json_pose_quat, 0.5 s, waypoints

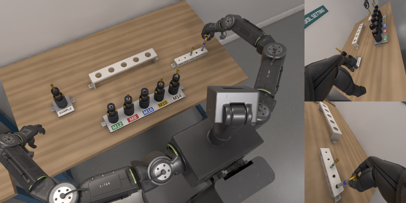R 613 -423 138, 0 0 -100, 86 51 0, 4, tips 13 27 104, 14 50 105, 6 38 54, -9 36 48, -18 34 44. L 444 563 202, 0 0 -100, -70 71 0, 51, tips 13 -8 105, 20 -71 105, 5 -71 106, -8 -34 56, -18 -33 50. Base. Camera -79 367 1284, 38 -26 -89, -48 -87 5
{"right": {"position": [0.613, -0.423, 0.138], "rotation": [0.002, 0.495, 0.869, 0.001], "gripper": 0.004, "thumb": [0.013, 0.027, 0.104], "index": [0.014, 0.050, 0.105], "middle": [0.006, 0.038, 0.054], "ring": [-0.009, 0.036, 0.048], "little": [-0.018, 0.034, 0.044]}, "left": {"position": [0.444, 0.563, 0.202], "rotation": [0.000, 0.381, -0.925, 0.001], "gripper": 0.051, "thumb": [0.013, -0.008, 0.105], "index": [0.020, -0.071, 0.105], "middle": [0.005, -0.071, 0.106], "ring": [-0.008, -0.034, 0.056], "little": [-0.018, -0.033, 0.050]}, "base": [0.000, 0.000, 0.000]}

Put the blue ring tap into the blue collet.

{"right": {"position": [0.597, -0.372, 0.259], "rotation": [-0.002, 0.407, 0.913, -0.002], "gripper": 0.000, "thumb": [0.014, 0.035, 0.102], "index": [0.015, 0.043, 0.103], "ring": [-0.009, 0.035, 0.049], "little": [-0.017, 0.034, 0.044]}, "left": {"position": [0.444, 0.564, 0.202], "thumb": [0.013, -0.007, 0.105], "middle": [0.005, -0.072, 0.106], "little": [-0.018, -0.033, 0.049]}}
